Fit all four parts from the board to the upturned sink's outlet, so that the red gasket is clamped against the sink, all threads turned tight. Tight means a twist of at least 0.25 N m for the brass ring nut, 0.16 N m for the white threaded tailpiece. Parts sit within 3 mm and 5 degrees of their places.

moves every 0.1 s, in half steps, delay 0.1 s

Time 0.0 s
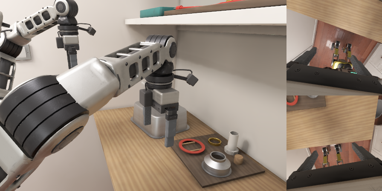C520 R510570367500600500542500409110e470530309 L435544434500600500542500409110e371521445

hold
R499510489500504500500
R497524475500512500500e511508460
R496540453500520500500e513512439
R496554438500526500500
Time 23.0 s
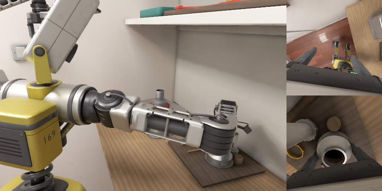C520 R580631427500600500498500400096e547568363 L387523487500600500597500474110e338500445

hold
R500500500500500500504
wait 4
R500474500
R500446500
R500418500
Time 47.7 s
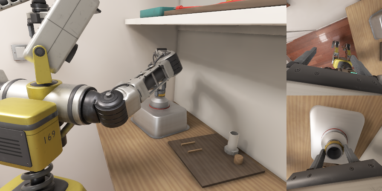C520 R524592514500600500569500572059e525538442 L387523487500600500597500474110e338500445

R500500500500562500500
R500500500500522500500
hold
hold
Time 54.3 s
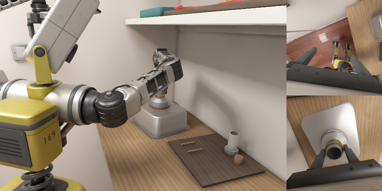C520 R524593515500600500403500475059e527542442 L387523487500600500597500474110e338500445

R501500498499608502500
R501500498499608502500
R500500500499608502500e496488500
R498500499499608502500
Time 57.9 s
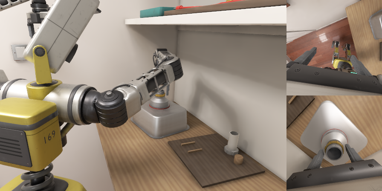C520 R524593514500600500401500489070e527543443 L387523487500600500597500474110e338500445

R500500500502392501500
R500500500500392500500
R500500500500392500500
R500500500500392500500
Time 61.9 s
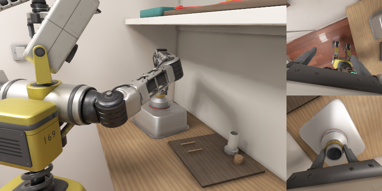C520 R524593514500600500400500495057e527542442 L387523487500600500597500474110e338500445

R501500498499608502500
R501500498499608502500
R498500499499610502500
R498500499499610502500e496488500
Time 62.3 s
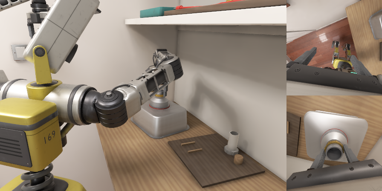C520 R524593514500600500437500577056e527541442 L387523487500600500597500474110e338500445

R500500500499608502500
R500500500500606500500
R500500500500608500500
R500500500500608500500
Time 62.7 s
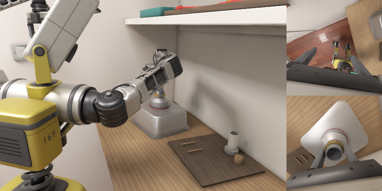C520 R524593514500600500504500600056e526540442 L387523487500600500597500474110e338499445

R500500500500608500500
R500500500500608500500
R500500500500608500500
R500500500500600500500
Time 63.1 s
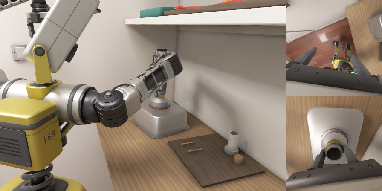C520 R524593514500600500582500557056e526538442 L387523487500600500597500474110e338499445

R500500500500562500500
R500500500500522500500
hold
hold
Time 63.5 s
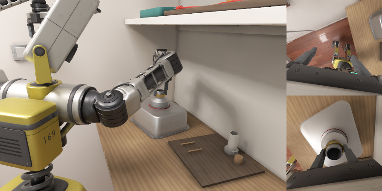C520 R524593514500600500595500532056e525538442 L387523487500600500597500474110e338499445

R500500500500500500513
hold
hold
hold
R500500500500492500500
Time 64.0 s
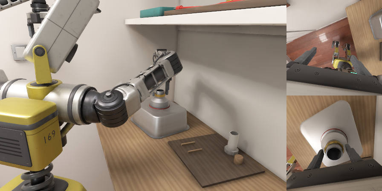C520 R524593514500600500595500531069e525538442 L387523487500600500597500474110e338499445

R500500500500454500500
R500500500500414500500e500502500
R500500500500398500500
R500498500500396500500
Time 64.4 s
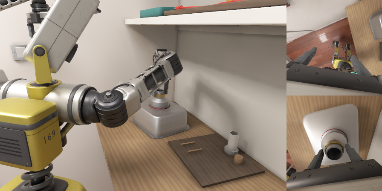C520 R524594514500600500579500562069e526538442 L387523487500600500597500474110e338500445

R500500500500394500500
R500502500500394500500
R500500500500394500500
R500500500500394500500
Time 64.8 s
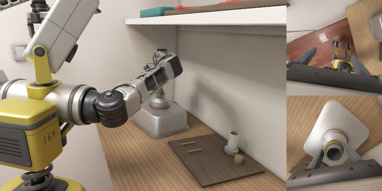C520 R524593514500600500500500600069e526540442 L387523487500600500597500474110e338500445

R500500500500394500500
R500500500502394501500
R500500500502396501500e502498496
R500500500501396498500
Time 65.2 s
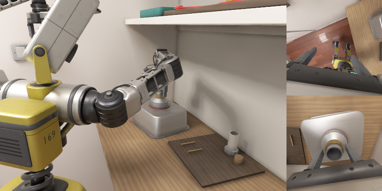C520 R524593514499600500427500569069e527541442 L387523487500600500597500474110e338500445

R499500502501394498500
R500500500500394500500
R501500498500394500500
R500500500500394500500
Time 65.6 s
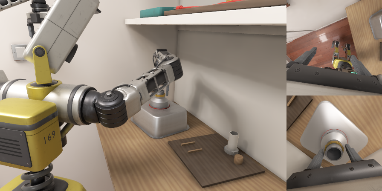C520 R524593514500600500400500495069e527543442 L387523487500600500597500474110e338500445

R500502500500394500500
R500500500500394500500
R500500500500394500500
R500500500500394500500
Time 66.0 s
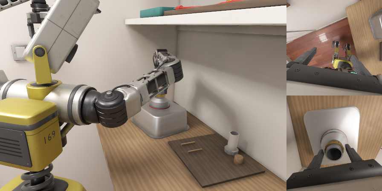C520 R524593514500600500435500424069e528544443 L387523487500600500597500474110e338500445

R500500500500396500500
R500500500500402500500
R500500500500438500500
hold
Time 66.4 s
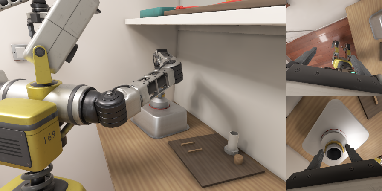C520 R524593514500600500504500400069e528545443 L387523487500600500597500474110e338500445

hold
R500500500500500500493
hold
R500500500500500500493
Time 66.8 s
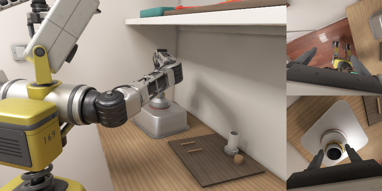C520 R524593514500600500508500400062e528545443 L387523487500600500597500474110e338500445

hold
R500500500500502500493
hold
R500500500500508500500e499492497
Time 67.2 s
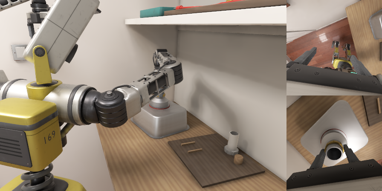C520 R524593514500600500507500400058e528545443 L387523487500600500597500474110e338500445

R500500500500546500500
R500500500500586500500
R500500500500604500500
R500500500500608500500
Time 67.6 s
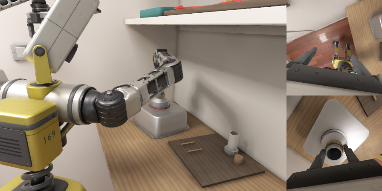C520 R524593514500600500464500407058e528544443 L387523487500600500597500474110e338500445

R500500500500608500500
R500500500500608500500
R500500500500608500500
R501500498500610500500e498490499
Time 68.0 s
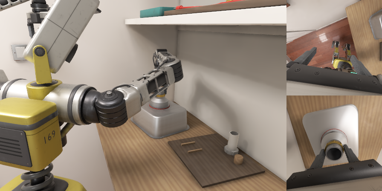C520 R524593514500600500407500464058e528543443 L387523487500600500597500474110e338500445

R500500500499610502500
R500500500499608502500
R500500500500608500500
R500500500500608500500
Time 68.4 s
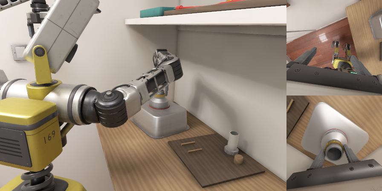C520 R524594514500600500410500545058e527542443 L387523487500600500597500474110e338500445

R500500500500608500500
R500500500500602500500e496488498
R500500500500562500500
R500500500500522500500
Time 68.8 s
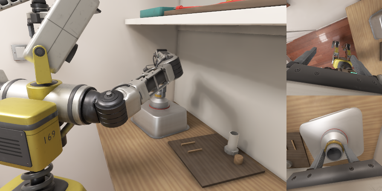C520 R524594514500600500465500594059e526540442 L387523487500600500597500474110e338499445

R500500500500508500504
R500500500500504500500
hold
hold
R500500500500524500500
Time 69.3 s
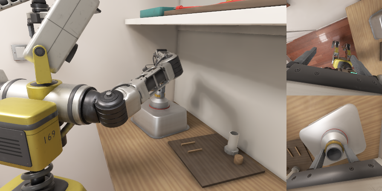C520 R524594514500600500469500595059e526540442 L387523487500600500597500474110e338499445

R500500500500544500500
R500500500500534500500
R500500500500514500504
hold
